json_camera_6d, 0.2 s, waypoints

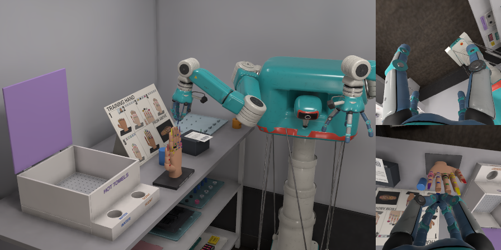R -36 -31 1900, -18 89 41, -90 1 -43, 2, tips 0 -8 123, 7 0 123, 0 7 123, -7 0 124. L 522 21 1543, 0 93 36, -96 -11 27, 126, tips 0 73 123, 73 0 123, 0 -73 123, -73 0 123. Base. Camera 921, 0 -93 -36
{"right": {"position": [-0.036, -0.031, 1.900], "rotation": [0.393, 0.451, -0.801, -0.901, 0.015, -0.434], "gripper": 0.002, "thumb": [0.000, -0.008, 0.123], "index": [0.007, 0.000, 0.123], "middle": [0.000, 0.007, 0.123], "ring": [-0.007, 0.000, 0.124]}, "left": {"position": [0.522, 0.021, 1.543], "rotation": [-0.290, 0.345, -0.893, -0.957, -0.106, 0.270], "gripper": 0.126, "thumb": [0.000, 0.073, 0.123], "index": [0.073, 0.000, 0.123], "middle": [0.000, -0.073, 0.123], "ring": [-0.073, 0.000, 0.123]}, "base": [0.000, 0.000, 0.000]}

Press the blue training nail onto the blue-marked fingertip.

{"right": {"position": [-0.036, -0.026, 1.901], "rotation": [0.404, 0.448, -0.797, -0.896, 0.020, -0.443], "gripper": 0.000, "thumb": [0.000, -0.002, 0.120], "index": [-0.004, 0.000, 0.117], "middle": [0.000, -0.003, 0.117], "ring": [0.003, 0.000, 0.118]}, "left": {"position": [0.521, 0.021, 1.543], "rotation": [-0.290, 0.344, -0.893, -0.957, -0.106, 0.270], "gripper": 0.126, "thumb": [0.000, 0.073, 0.123], "index": [0.073, 0.000, 0.123], "middle": [0.000, -0.073, 0.123], "ring": [-0.073, 0.000, 0.123]}, "base": [0.000, 0.000, 0.000]}
